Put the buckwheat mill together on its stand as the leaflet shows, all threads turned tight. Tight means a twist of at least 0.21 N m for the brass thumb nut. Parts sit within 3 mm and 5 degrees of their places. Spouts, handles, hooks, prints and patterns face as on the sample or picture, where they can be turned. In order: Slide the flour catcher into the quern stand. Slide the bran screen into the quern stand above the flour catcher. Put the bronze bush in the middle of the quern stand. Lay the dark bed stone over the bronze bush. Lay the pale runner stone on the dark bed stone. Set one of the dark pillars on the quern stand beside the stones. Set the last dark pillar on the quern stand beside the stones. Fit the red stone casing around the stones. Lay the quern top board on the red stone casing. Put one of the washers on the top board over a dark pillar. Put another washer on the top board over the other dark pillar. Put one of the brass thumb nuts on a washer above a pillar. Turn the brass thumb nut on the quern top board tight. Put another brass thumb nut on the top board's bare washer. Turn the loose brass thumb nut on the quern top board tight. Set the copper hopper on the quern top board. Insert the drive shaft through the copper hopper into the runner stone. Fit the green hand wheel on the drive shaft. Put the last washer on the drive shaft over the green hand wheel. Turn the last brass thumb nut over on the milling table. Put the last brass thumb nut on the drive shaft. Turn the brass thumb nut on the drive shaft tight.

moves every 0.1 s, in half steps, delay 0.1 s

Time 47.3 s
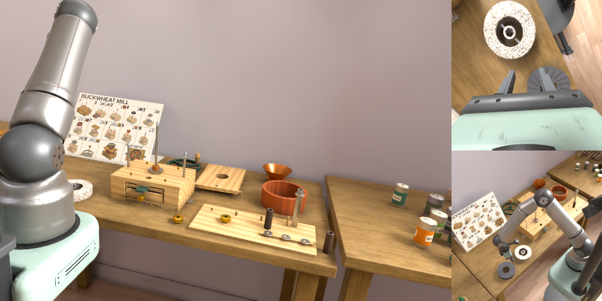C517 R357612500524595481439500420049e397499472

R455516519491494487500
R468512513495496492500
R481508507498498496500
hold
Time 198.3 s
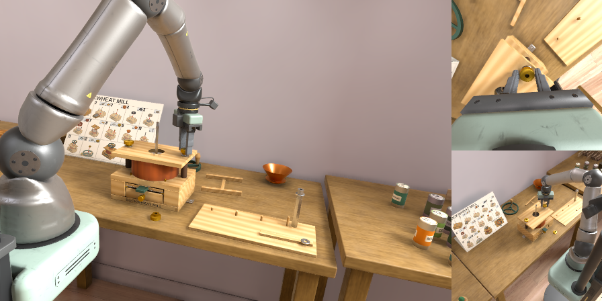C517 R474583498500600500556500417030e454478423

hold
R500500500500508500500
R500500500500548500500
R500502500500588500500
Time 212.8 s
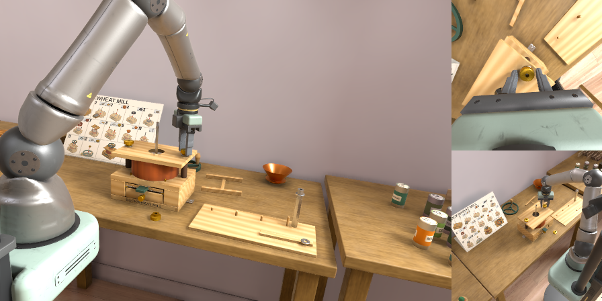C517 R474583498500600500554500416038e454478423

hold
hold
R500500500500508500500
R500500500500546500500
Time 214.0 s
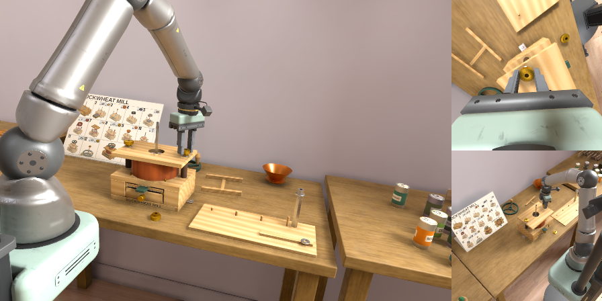C517 R474583498500600500421500439030e443475429

R500500500500608500500
R500500500500608500500
R500500500500608500500
R500502500500608500500e487500509
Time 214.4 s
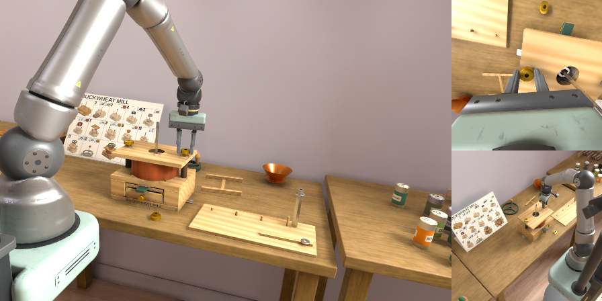C517 R474584498500600500402500517030e438474432

R500502500500608500500
R500502500500608500500
R500502500500608500500
R500502500500606500500
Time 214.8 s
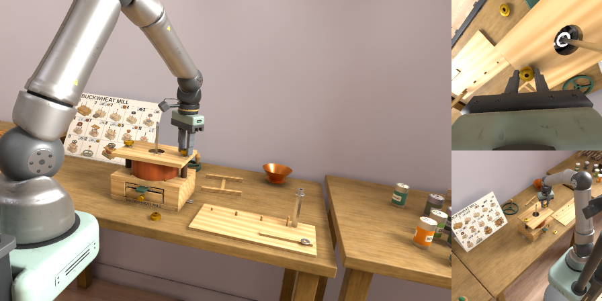C517 R474584498500600500446500584030e435474434

R500502500500608500500
R500502500500608500500
R500502500500608500500
R499502502500608500500
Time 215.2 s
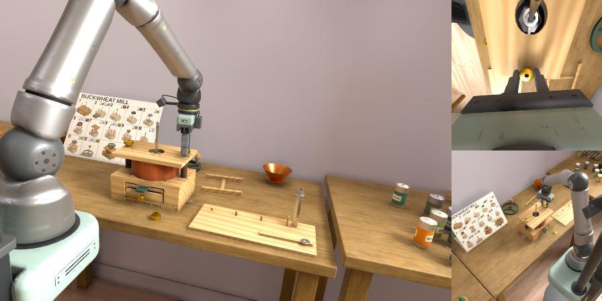C517 R474584498500600500526500597030e431474437

R499502502500608500500
R499502502500608500500e490500508
R500502500500608500500
R500502500500608500500
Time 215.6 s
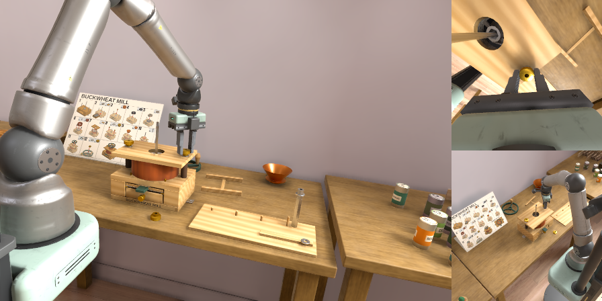C517 R474584498500600500589500546030e428474439

R499502502500608500500
R499502502500608500500
R499502502500600500500
R500500500500562500500
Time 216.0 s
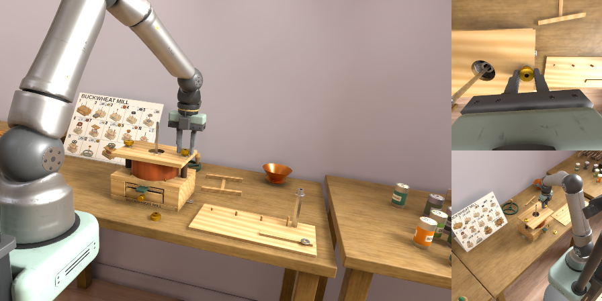C517 R474584498500600500594500466030e424475442

hold
hold
hold
R499500502500500500510
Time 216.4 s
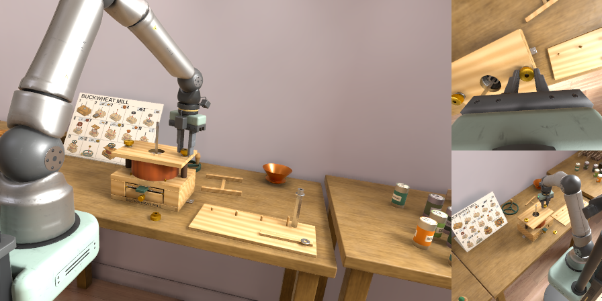C517 R474584498500600500587500450030e423475442

R499500502500500500508
hold
hold
R501500498500476500500
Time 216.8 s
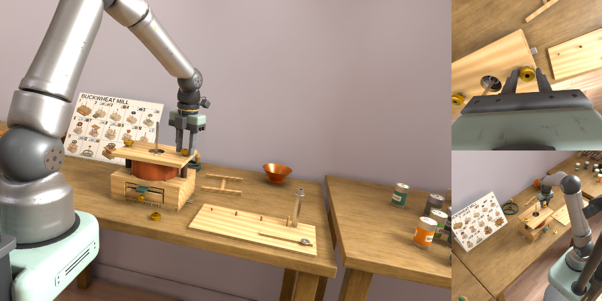C517 R474584498500600500587500450038e423475442

R501500498500436500500
R500500500500408500500
R500502500500398500500
R500500500500398500500
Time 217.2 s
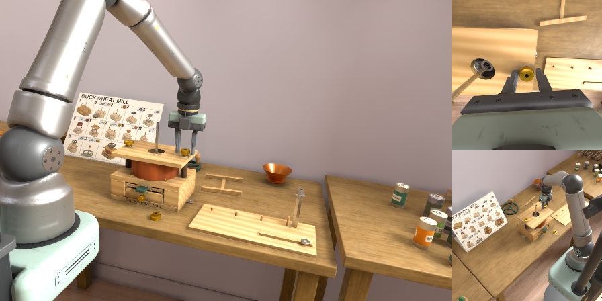C517 R474584498500600500600500510038e426474440

R500500500500398500500
R500500500500398500500
R500500500500398500500
R500500500500398500500
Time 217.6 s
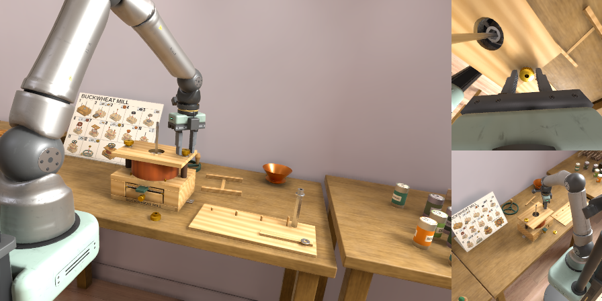C517 R474584498501600500563500577038e429474438

R500500500499400502500e523500486
R500500500499400502500
R502500501500398500500
R499500502500398500500
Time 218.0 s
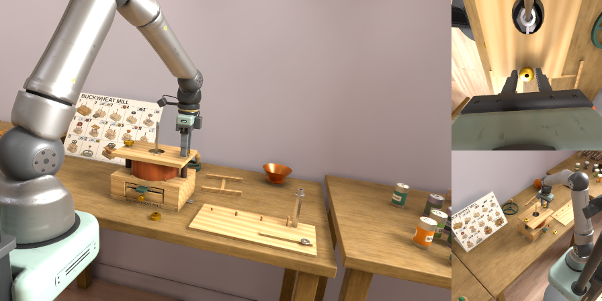C517 R474584498500600500491500600038e434474435

R500500500500398500500
R500500500500398500500
R498500499500400500500
R500500500500398500500
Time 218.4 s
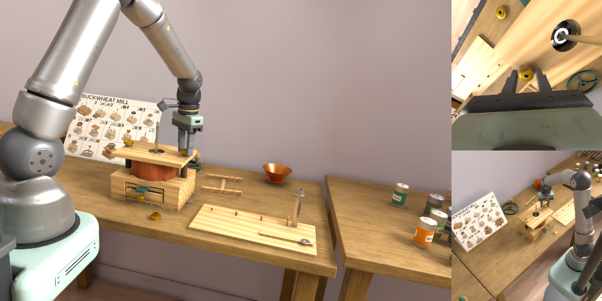C517 R474584498500600500423500564038e437474433

R500500500499398502500
R500500500500398500500
R500500500500398500500
R500500500500400500500
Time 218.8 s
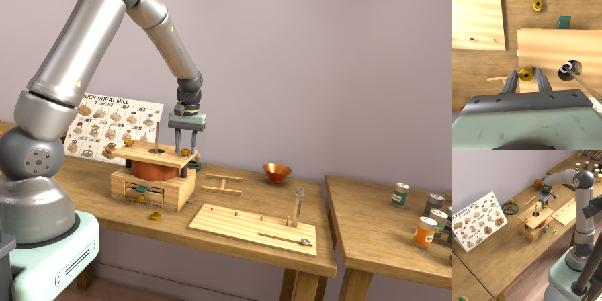C517 R474584498500600500400500491038e440474431

R500500500500400500500e526506485
R501500498500398500500
R501500498500398500500
R499500502500422500500
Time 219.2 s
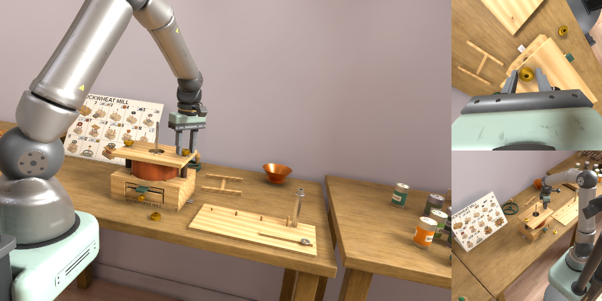C517 R474584498500600500435500424038e445475428

R500500500500464500500
hold
R500500500500500500500
R499500502500500500483
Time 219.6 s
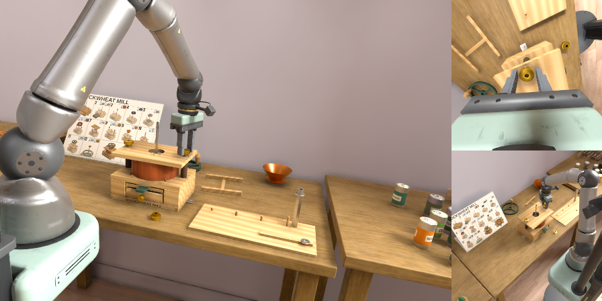C517 R474584498500600500448500414038e446476427

hold
hold
hold
R500500500500524500500
R500500500500564500500
